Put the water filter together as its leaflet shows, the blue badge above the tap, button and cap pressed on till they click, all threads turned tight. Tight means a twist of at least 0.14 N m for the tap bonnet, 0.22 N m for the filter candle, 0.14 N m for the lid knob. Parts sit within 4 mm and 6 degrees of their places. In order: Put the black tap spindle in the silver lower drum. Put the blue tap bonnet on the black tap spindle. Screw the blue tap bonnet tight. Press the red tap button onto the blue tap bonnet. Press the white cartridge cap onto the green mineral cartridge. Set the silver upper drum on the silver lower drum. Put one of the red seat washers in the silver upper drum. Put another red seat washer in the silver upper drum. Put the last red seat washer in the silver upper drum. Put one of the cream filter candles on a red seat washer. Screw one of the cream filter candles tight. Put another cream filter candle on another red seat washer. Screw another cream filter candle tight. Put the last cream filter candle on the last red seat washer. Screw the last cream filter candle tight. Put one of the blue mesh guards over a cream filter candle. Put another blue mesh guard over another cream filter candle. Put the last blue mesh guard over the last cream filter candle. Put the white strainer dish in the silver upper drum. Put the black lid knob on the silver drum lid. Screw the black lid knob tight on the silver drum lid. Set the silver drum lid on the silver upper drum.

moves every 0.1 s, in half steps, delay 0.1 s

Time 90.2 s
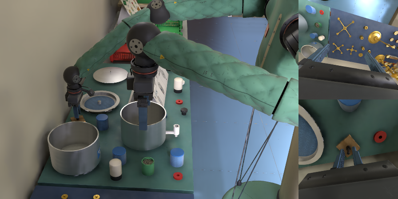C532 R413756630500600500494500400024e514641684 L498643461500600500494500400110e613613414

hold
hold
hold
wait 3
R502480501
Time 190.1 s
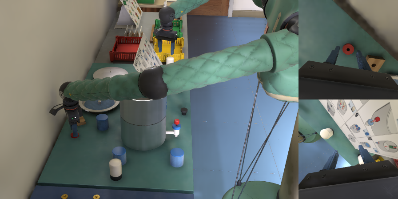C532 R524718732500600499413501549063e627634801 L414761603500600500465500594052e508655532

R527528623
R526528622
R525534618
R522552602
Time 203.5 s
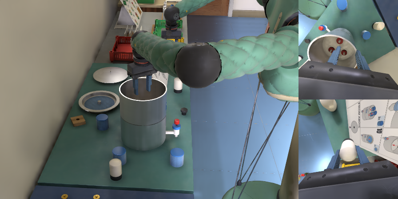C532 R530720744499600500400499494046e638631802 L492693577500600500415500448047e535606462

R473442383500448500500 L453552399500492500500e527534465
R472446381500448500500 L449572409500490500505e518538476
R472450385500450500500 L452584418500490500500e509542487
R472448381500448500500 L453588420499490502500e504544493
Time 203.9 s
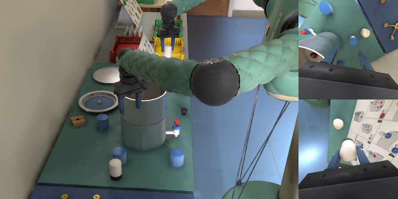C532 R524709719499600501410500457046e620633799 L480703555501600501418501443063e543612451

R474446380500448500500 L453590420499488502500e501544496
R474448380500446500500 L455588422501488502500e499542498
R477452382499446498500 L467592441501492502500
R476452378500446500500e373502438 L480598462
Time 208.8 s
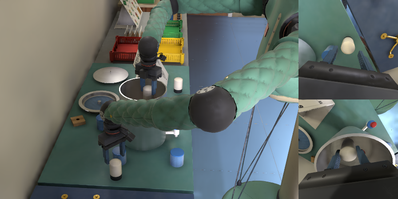C532 R499712611500600500582500443046e531647733 L467742534500600501424500435063e544629450

R502508501
R502506501
R502502501
R502496501
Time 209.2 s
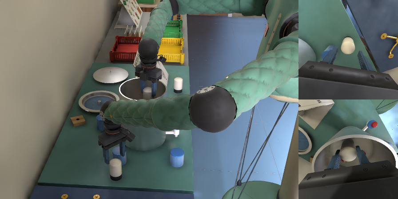C532 R499714611500600500582500443046e531648733 L467742534500600500424500435063e544629450

hold
hold
hold
hold
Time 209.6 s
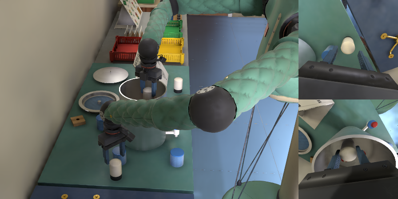C532 R499714611500600500582500443046e531648733 L467742534500600501424500435063e544629450

hold
R502498501500544500500
R502498501500590500500
R502500501501604502500
R502500501501606502500
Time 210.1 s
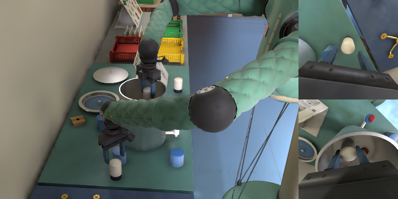C532 R499714611500600500560500420046e532650733 L467742534500600501424500435063e544629450

R502500501501608502500
R502500501501608502500
R502500501502606501500
R502500501502606501500
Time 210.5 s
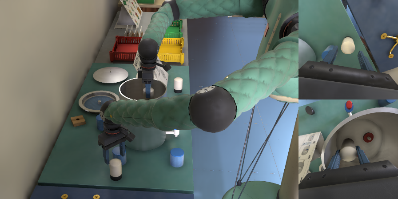C532 R499714611500600500485500401046e533655733 L467742534500600501424500435063e544629450

R502500501502606501500
R502500501502606501500
R502500501502606501500
R502500501502608501500
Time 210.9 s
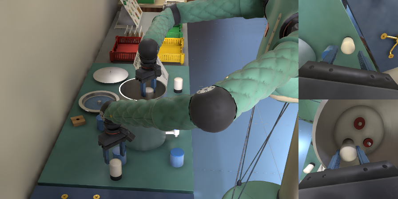C532 R499714611500600500419500441046e534662732 L467742534500600501424500435063e544629450

R502500501501608502500
R502500501501606502500
R502500501501608502500
R502500501501608502500
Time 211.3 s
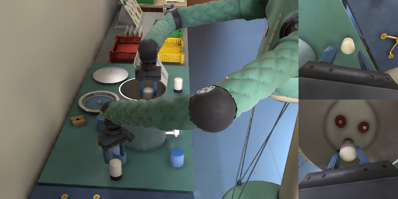C532 R499714611500600500400500508046e536668731 L467742534500600501424500435063e544629450

R502500501501606502500
R502500501501606502500
R502500501501606502500
R502500501502606501500
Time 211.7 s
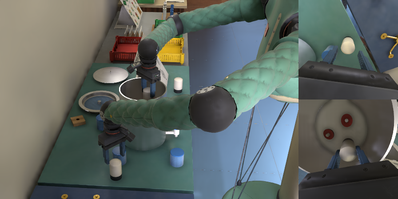C532 R499714611500600500444500583046e539676730 L467742534500600501424500435063e544629450

R502500501502606501500
R502500501502608501500
R502500501502606501500
R502500501502604501500
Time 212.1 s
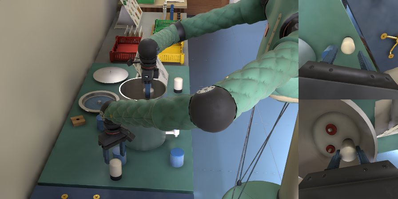C532 R499714611500600500520500598046e542685727 L467742534500600501424500435063e544629450

R502500501502606501500
R502498501502608501500
R502498501502608499500
R502496501502600499500
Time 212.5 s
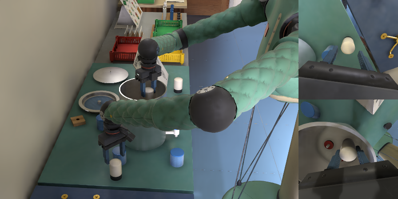C532 R499714611500600500584500555046e545694724 L467742534500600501424500435063e544629450

R504496501502562499500
hold
hold
R502496501500500500500
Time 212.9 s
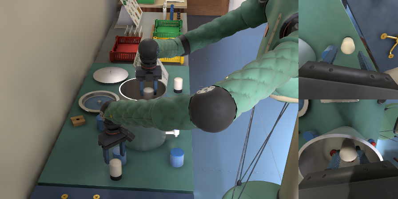C532 R500714611500600500600500510046e548700720 L467742534500600501424500435063e544629450

hold
R502496501502500499500
hold
hold
R502498501500500500510
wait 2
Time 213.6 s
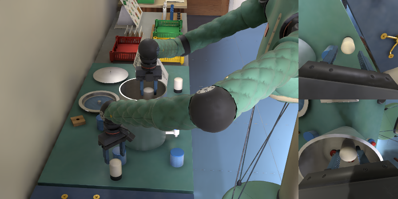C532 R500714611500600500600500509055e548700720 L467742534500600501424500435063e544629450

hold
R501496502500492500500
R501496502500456500500
R502498501500416500500
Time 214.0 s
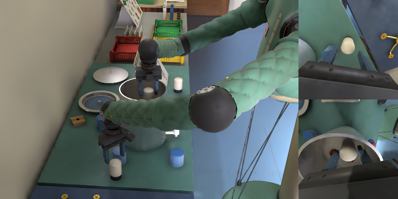C532 R499714611500600500599500516056e548700720 L467742534500600501424500435063e544629450

R503498503500398500500
R502496501499392498500
R502496501499396498500
R502498501500394500500
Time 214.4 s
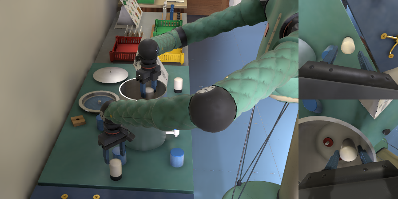C532 R499714611500600500568500573056e544690725 L467742534500600500424500435063e544629450

R502498501500396500500
R502496501499394498500
R502496501499392498500
R502496501498394499500
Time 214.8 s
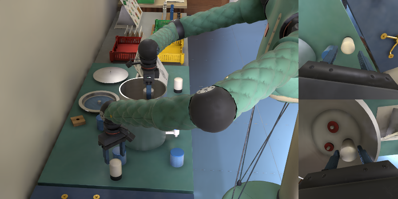C532 R500714611500600501496499600056e540681728 L467742534500600501424500435063e544629450

R503496503498394499500
R501496504500394500500
R502498501500394500500
R502496499500396500500
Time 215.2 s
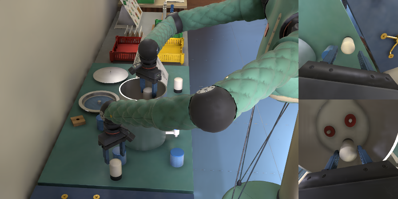C532 R499714611500600501420499560056e537672730 L467742534500600500424500435063e544629450

R502496501499394498500
R502496501499394498500
R502498501499396498500
R502496501500394500500
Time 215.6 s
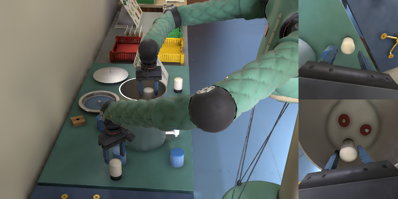C532 R500714611500600501400500494056e535665732 L467742534500600501424500435063e544629450

R502498501500392500500
R502496501499394498500
R502496501499394498500
R501496502498400499500
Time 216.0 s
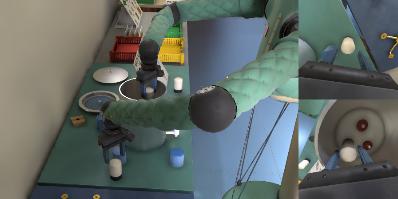C532 R500714611500600501442501418056e533659732 L467742534500600501424500435063e544629450

R502498501500438500500
hold
hold
R503498503500500500480
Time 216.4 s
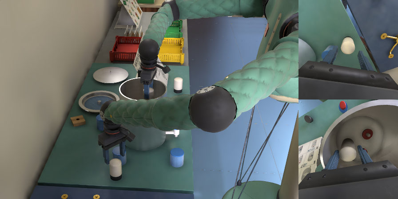C532 R500714611499600501476501403056e533655732 L467742534500600500424500435063e544629450

hold
hold
hold
R502498501500508500500
R502498501500546500500
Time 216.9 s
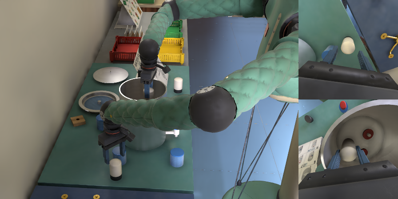C532 R500714611499600501476501403046e533655733 L467742534500600500424500435063e544629450

R502500501498588501500
R502500501498606501500
R502500501498612501500
R502500501499612502500
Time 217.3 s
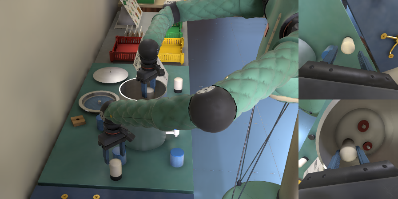C532 R500714611500600501430501428046e534659732 L467742534500600501424500435063e544629450

R502500501501614502500
R502500501501612502500
R502500501501612502500
R502500501501612502500
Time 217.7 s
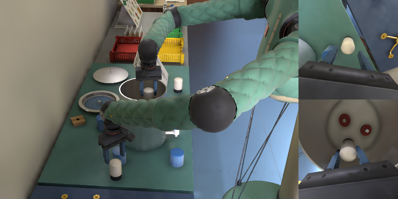C532 R500714611501600501400501503046e536666731 L467742534500600501424500435063e544629450

R502500501501610504500
R502500501501612504500
R502500499501610504500
R502500499501614504500
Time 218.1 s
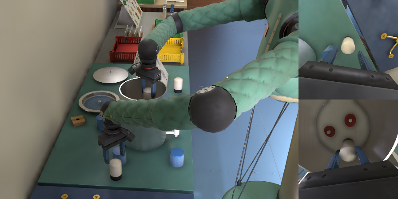C532 R500714611501600500434501575046e538674730 L467742534500600501424500435063e544629450

R502500499503610503500
R501500502502610501500
R502500501502612501500e516552476
R502500501502612501500
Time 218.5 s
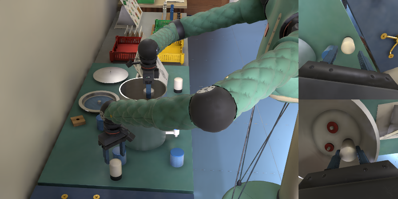C532 R500714611501600500511500599046e541682728 L467742534500600501424500435063e544629450

R502500501502612501500
R502500501502612501500
R502500501502610501500
R502498501502612499500
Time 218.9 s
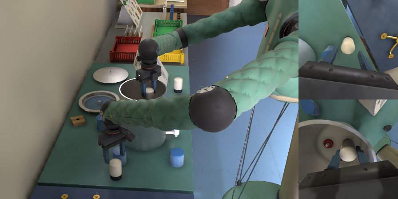C532 R500714611500600499574500567046e545693724 L467742534500600501424500435063e544629450

R502498499500602500500
R502498499500564500500
R502498499500524500500
hold
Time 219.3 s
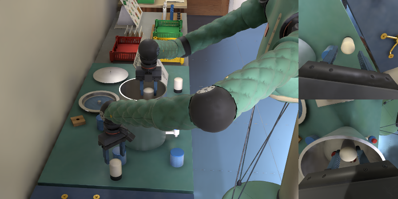C532 R500714611500600500600500495046e549702719 L467742534500600501424500435063e544629450

hold
R502498501500500500511
hold
hold
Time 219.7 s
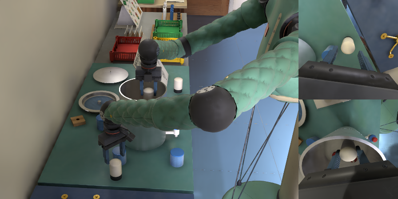C532 R500714611500600500600500492050e549702719 L467742534500600501424500435063e544629450

hold
R501496502500492500500
R501496502500454500500
R503496503500414500500
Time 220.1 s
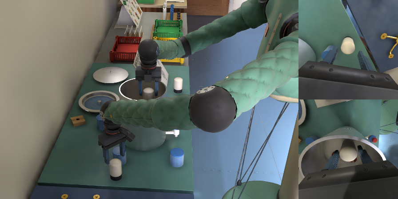C532 R499714611500600500600500499057e549702719 L467742534500600501424500435063e544629450

R503496503500394500500
R502496501499388498500
R502496501499388498500
R502496501499392498500
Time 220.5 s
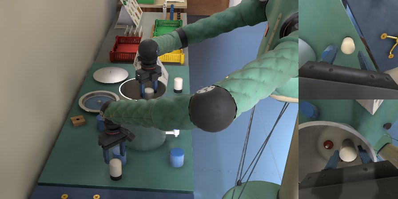C532 R500714611500600501578499563057e544692724 L467742534500600500424500435063e544629450

R501496502498390501500
R501498502498392501500
R503498503499390498500
R502496501499390498500
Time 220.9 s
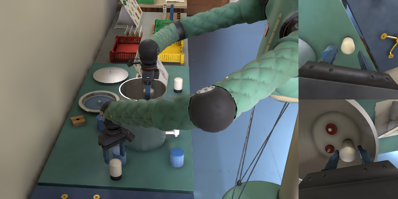C532 R499715611500600500508500600057e541682728 L467742534500600501424500435063e544629450

R502496501500390500500
R502496501500392500500
R502496501499388498500
R502496501499388498500
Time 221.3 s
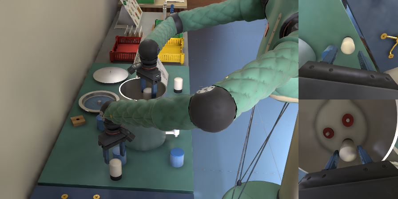C532 R500714611500600501425499567057e538673730 L467742534500600501424500435063e544629450

R502498501498388499500
R501496502498390501500
R502496501500390500500
R502496501500390500500
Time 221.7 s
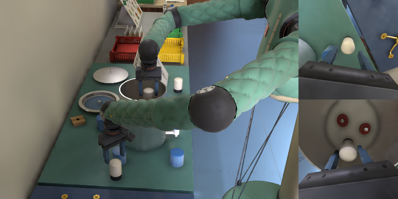C532 R499714611499600501401500490057e535665732 L467742534500600500424500435063e544628450

R502498501499390498500
R501496504499390498500
R502498501499390498500
R502496501500398500500
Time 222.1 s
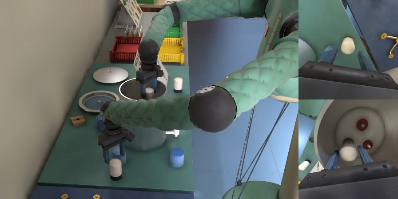C532 R500714611500600500432500426057e534658732 L467742534500600501424500435063e544628450

R502498501500436500500
R502496501500478500500
hold
R503498503500500500479
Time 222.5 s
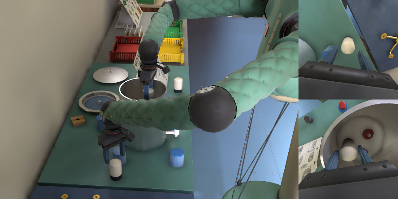C532 R500714611500600500475500403057e533655733 L467742534500600501424500435063e544628450

hold
hold
hold
hold
